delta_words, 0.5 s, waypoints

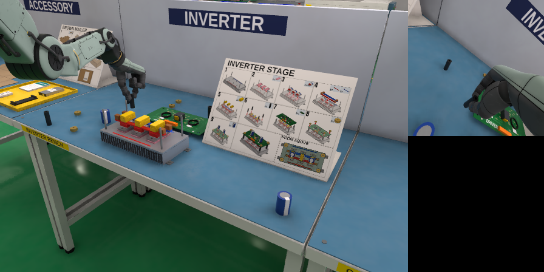R -284 419 1145, 0 100 0, 55 -1 83, 3, tips 19 40 148, 22 71 150, 8 53 79, -13 49 71. Base. Camera 517, 0 46 89, 100 0 0

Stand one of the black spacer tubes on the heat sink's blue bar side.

R right 3 up 81 near 69 cw 12 close 3t502511497i501489497m500501497r500503496 B500500500
